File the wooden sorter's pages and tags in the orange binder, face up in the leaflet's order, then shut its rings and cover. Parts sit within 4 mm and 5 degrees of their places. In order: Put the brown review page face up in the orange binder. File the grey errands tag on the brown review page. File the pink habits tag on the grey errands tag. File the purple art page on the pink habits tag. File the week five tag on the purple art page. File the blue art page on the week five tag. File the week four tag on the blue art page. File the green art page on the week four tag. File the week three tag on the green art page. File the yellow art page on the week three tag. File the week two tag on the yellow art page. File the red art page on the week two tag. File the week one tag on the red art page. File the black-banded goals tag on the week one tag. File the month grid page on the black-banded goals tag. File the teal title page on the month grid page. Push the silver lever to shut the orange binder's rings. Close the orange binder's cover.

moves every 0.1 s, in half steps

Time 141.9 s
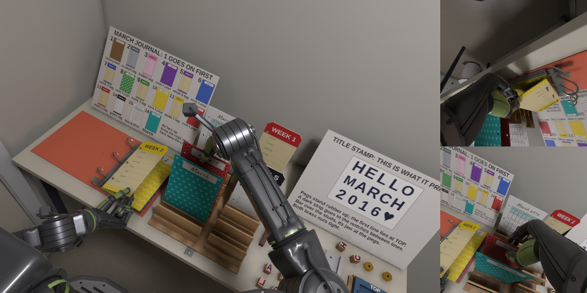C550 R521650364471596502544511589015t515532624i523562625m506562625r490540566l479539559e558616273 L469698354546500589469406516000t514461624i521450625m506450625r490457556l478458551e372685295

hold
hold
R497500497t500505500i500496500m500496500 Lt504474488i498513494m499514492
R497502497502498499500 Lt501491497i500504498m500505498
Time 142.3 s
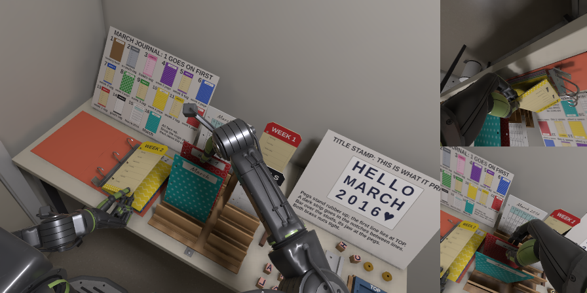C550 R521650364471596502544511589014t516532624i523561625m506561625r490540566l479539559e558616273 L469698354546499589469406516000t514461624i521450625m506450625r490457556l478458551e372685295

Ri500495500 L496498495t500501500i500499500m500499500
Rt499504500i500495500m500496500 L492496488t500503500i501497500m501497500
R498498499t499504500i500495500m500496501 L482492468t500504500i500495500m500495500
Rt500504500i500495500 L473482452t500516499i500485500m500482499r500502503l501502502
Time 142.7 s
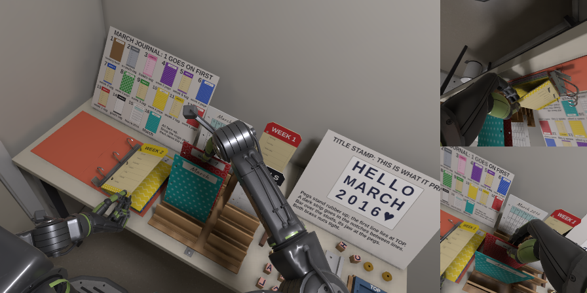C550 R521651364471596503544510589001t515539624i524555626m506555625r490540566l479539559e558616273 L467697349547500589469406516004t514465624i521446625m506445625r490457556l478458551e370685292

Rt500505500i500495500m500495500 L479460464502500499500t501514500i501483500m500482499r500502506l501503504
Rt501506498i499497499m500497498 L492440488506500498500t501509501i502487501m500487500r500501504l500502504e503500497
R498494501t502520492i498491496m499491495r500500498l500501498 L502440501516498499500t500502501r500501503e511502501
R499486504t504532483i496485492m499486492r500500497l501500497 L506448505529496500500r500500502l500500502e511500495
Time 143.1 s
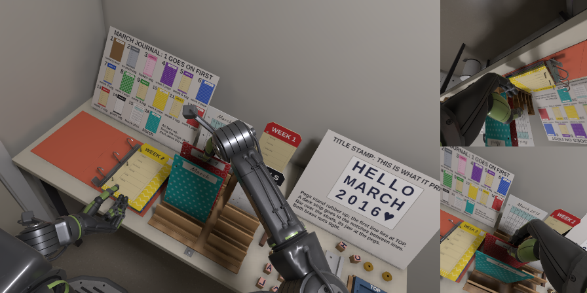C550 R521650364471596503544511589000t515541624i524553626m506553625r490540565l479539558e558616273 L466685347546491588468406507032t515477625i523430626m506429625r490459561l478460555e369684289

R502460506t505534480i496482490m499485490l501500497 L505460503535496498500
R503434510t505534481i495481491m499483491r500500497l501501498 L504470501535496498500r500500502l500500502
R504410513r500500497l501500498e497458524 L504474499535496498500r500500502l500500502
R504394515m499484491l500500498 L504474501535496498500
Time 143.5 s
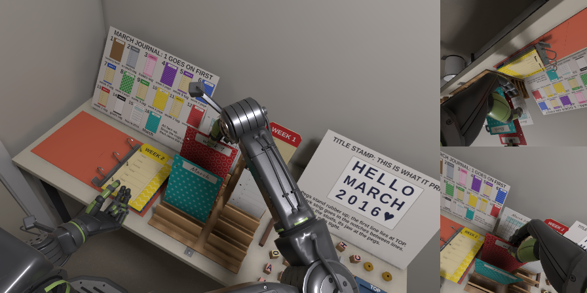C550 R523635366471596503544510589000t515542624i524552625m507553625r490540561l479540555e558610276 L467678347543468584467407482032t515477625i523430626m506429625r490459564l478460558e370684288

R506388515r500500497l500500498 L504474501535496500500r500500502l501500502
R507388517 L505472503535496500500
R508390519498502501500r500501497l500501498 L505474503535498498500
R501390518 L505474503535498498500r500501501e504498528
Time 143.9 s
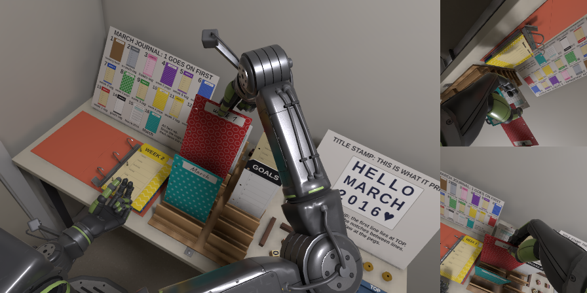C550 R525611370471596502544511589000t515542624i525552625m507553625r491541558l479540553e555600284 L469671347541446574467416457032t515477625i523430626m506429625r490459565l479460559e371685290

R478398517495500506500 L505474503535496498500
R451408516491500511500r499501498l500501499 L505472503535496498500
R423436516486500515500 L505472503535498500500
R402462514483500520500 L503472503535498500500
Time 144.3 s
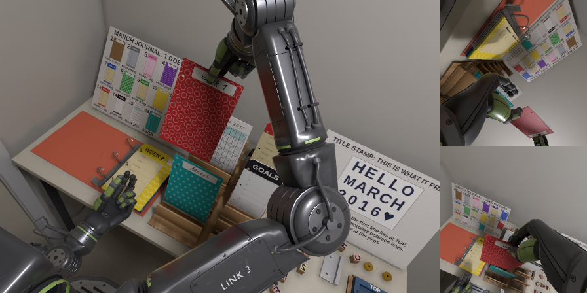C550 R512594373462592495542523588000t515542624i525552625m507553625r490542556l478541552e548589295 L470665347539428557467431436032t515477625i523430626m506429625r490460566l479460559e373685297

R393488512481500522500 L503474503535496498500
R395508510481500522500r500502499l500501499e461492547 L505474503535496498500
R403536510483500520500 L505476503529496500500
R414554506487498518500 L502482501519498501500
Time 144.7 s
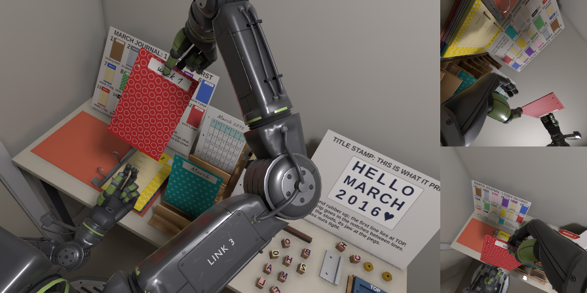C550 R490598376448584483537540584000t515542624i525552625m507553625r490543555l478542551e539588306 L472659348537416540468448421032t515477625i523430626m506429625r490460566l479460559e375686305

R438552503489498514500 L500490500510500499500
R463538500494500508500
R481518499
R493504498
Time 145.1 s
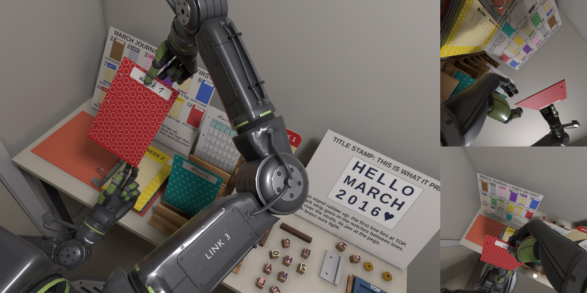C550 R483605376443580479534546582000t515542624i525552625m507553625r490543555l478542551e538593309 L472659348537415538468451419032t515477625i523430626m506429625r490460566l479460559e376686306

R498498499500500500500
R499498498
L500496500t500494500i500506500m500505500
L509488510501496504500
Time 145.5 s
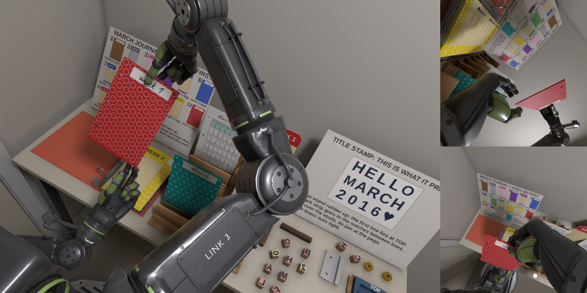C550 R483605376443580479534546582000t515542624i525552625m507553625r490543555l478542551e538593309 L472658348537415538469450419026t515474625i523433626m506432625r490460566l479460559e376686306

L516478520502492506500t500494500i500507500m500505500
L517468522500492508500t500495500i500507500m500505500
L515464516500492506500t500495500i500506500m500505500
L509472510501494504500t500495500i500507500m500505500
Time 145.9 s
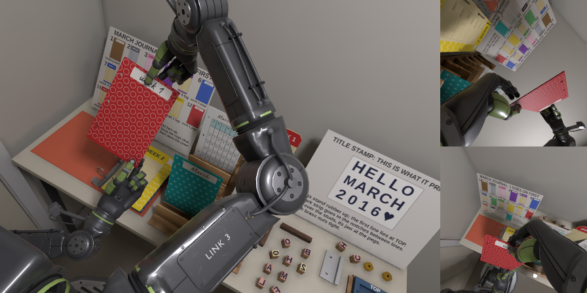C550 R483605376443580479534546582000t515542624i525552625m507553625r490543555l478542551e538593309 L476652352539417540476450417013t515467625i523441626m506438625r490460566l479460559e381686305

L506484505t500495500i500507500m500505500
L501492502t500495500i500507500m500505500
L498494501t500494500i500506499m500505500
Lt500494500m500506500
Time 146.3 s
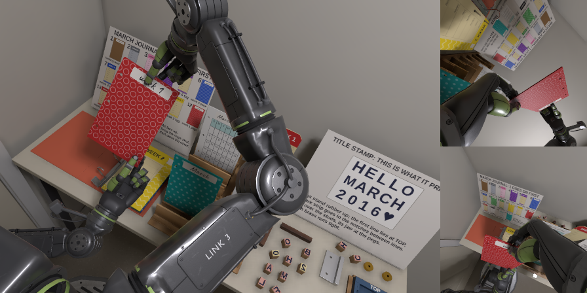C550 R483605376443580479534546582000t515542624i525552625m507553625r490543555l478542551e538593309 L477651353539417539477450417001t515462625i524448626m506444626r490460566l479460559e383686305

Lt500499500m500506500
Lt501491497i499506498m500503498
Lt502477491i497513495m499507495r500499498l500500498
Rt506534481i494482490 Lt505465482i495518492m499512491r500500497
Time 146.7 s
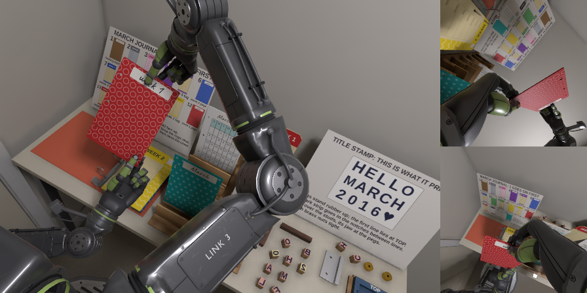C550 R483605376443580479534546582000t515542624i524551625m507553625r490543555l478542551e538593309 L477651353539417539477450417000t515460625i525449626m506447624r490460565l479460558e383686305

Lt505463479i493520490m499515491l500500497
Lt505463480i493521490r500500497
Lr500500497l501499498
Lm500515491r500500497l501499498
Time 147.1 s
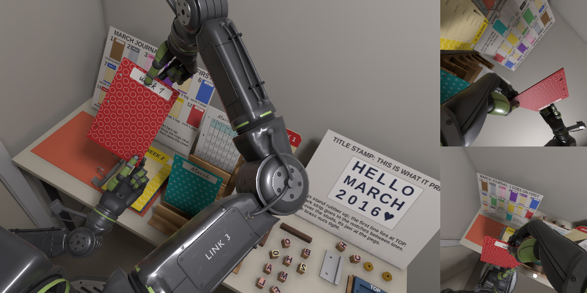C550 R483605376443580479534546582000t515542624i524551625m507553625r490543555l478542551e538593309 L477651353539417540477450417000t514459624i524449626m504448624r491460561l479460555e383686305

Lr500500497l501499498
hold
Li494521489r500499497l500500498
Rt505527487i496487494m498487493
R495500497t502509497i498495498m499495498 L497500497m499514492l499500498
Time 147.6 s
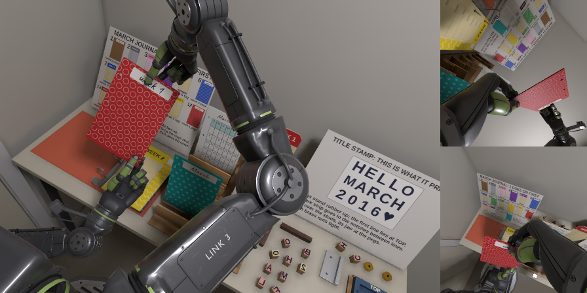C550 R483605376443580479534546582000t515542624i524551625m507553625r490543555l478542551e538593309 L477651353539417540477450417000t514459624i524449626m506448624r491460558l479459553e383686305

R495502497t500499500i500501500m501501500 L495504497
R494504495t501497500i500503500m503503500 L494506495r499499499l500499499
R496502495t501496500i500505500m501505500 L494506493
R506490500t501492500i501510500m500508499r500498504l500498503 L488516489498500501500
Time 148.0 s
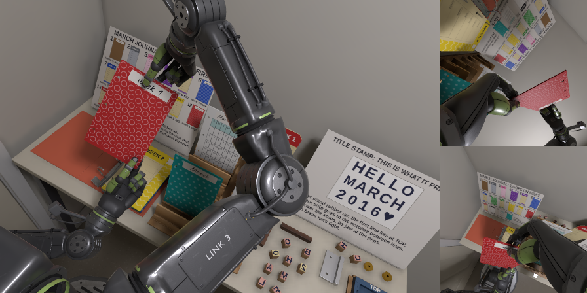C550 R482606376443580479534546582002t515538624i525554625m507556625r490543555l478542551e538594309 L476652352539417540477450417000t514459624i523449626m507448624r490458557l478459551e382686305

R521476506i499508501l501497505 L485528486494500500500r500499499
R547480511501500496500t500496500m500504500r500498507l501498506 L492534486484500501500e491498482
R573494514504498491500l501499504 L499534490471502502500
R589512512505498488500r500500502l500500503 L502532493466502504500
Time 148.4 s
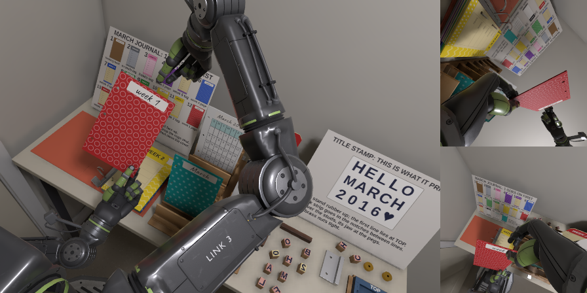C550 R493603378446582480535544583016t515532624i524562626m506563625r490541562l479540556e539592308 L475660350540423550477439424000t514459624i523450626m507448624r490458556l478458551e380686300

R591524511506498486500m500499500r500500502 L502530493464500504500
R589528512506500486500r500500502l500500502 L504526493463500502500
R587528512506500486500 L503526495463500502500
R587526512506498486500r500500502 L501526496463502502500
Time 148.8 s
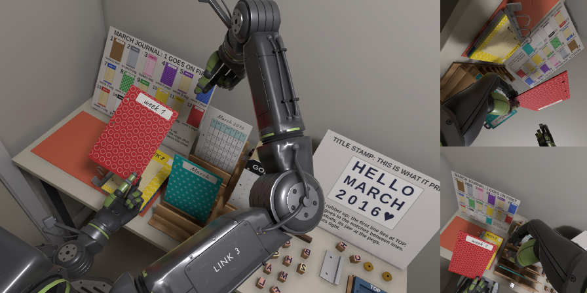C550 R511609380453587482538537585015t515532624i524562626m506562625r490541564l478539559e544595303 L476666350542438567479422441000t514459624i523450626m507448624r490458556l478458551e381685289

R587526512506498486500 L501526496465502502500e510498483
R587528512506498486500r500499501e514504483 L501526496465500502500e510502505
R589528512506498486500 L503526497464500504500e512502513
R589526512506500484500 L503526497464502504500e515502514
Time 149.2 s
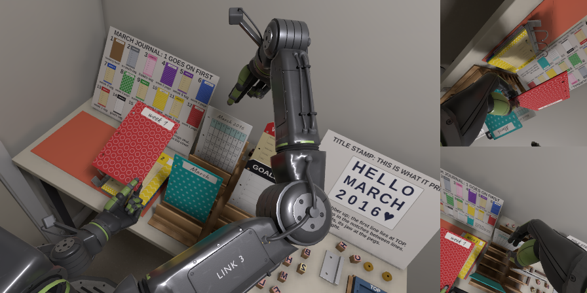C550 R531615383463592486540530587015t515532624i524562626m506562625r490540566l478539559e546596300 L477674349544460580480409465000t514459624i523450626m507448624r490458556l478458551e383685288

R586528510506500484500 L503526497463502502500e514502519
R584528511506498486500 L503526497463500502500t507463479r500499500e515502523
R587526512506498486500 L503526497465500502500e517504528
R589528512506500486500 L503536497465502502500e511506538
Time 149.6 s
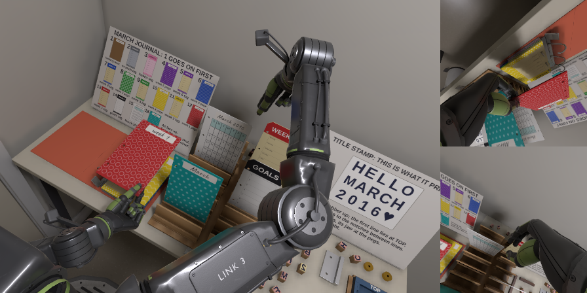C550 R555623386474596489542521588015t515532624i524562626m506562625r490540566l478539559e547598299 L478682349545487588483402495000t514459624i523450626m507448624r490457556l478458551e386685293

R586528510506500486500 L501544498468502503500e505504546
R582534511506498486500 L499538498480500502500e499500532
R572538510506498486500 L498528501
R543532504 L498516501
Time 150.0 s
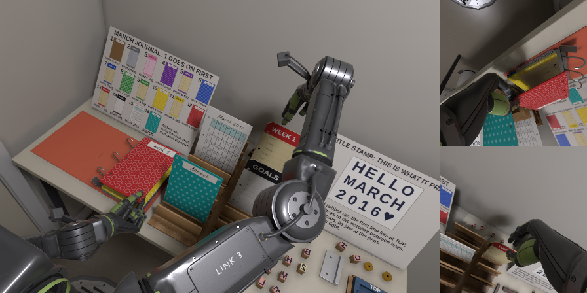C550 R574631389484599493543513589015t515532624i524562626m506562625r490540566l478539559e546600302 L479691349545502589485402510000t515459624i524449626m507448624r490457556l478458551e386686299

R515522500 L498506499
R500512500
R498504499
R496500499
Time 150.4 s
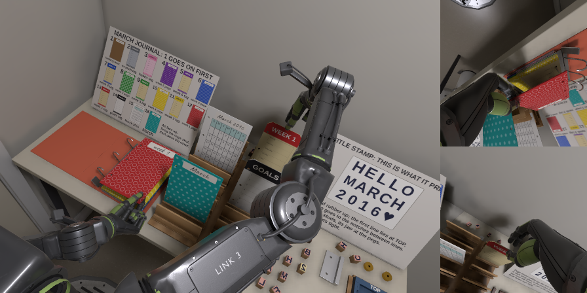C550 R577635389485599494543512589015t515532624i524562626m506562625r490540566l478539559e545602302 L479692349545502589485402510000t515459624i524449626m507448624r490457556l478458551e386686299

hold
Li494521489m498513493
hold
L498498499
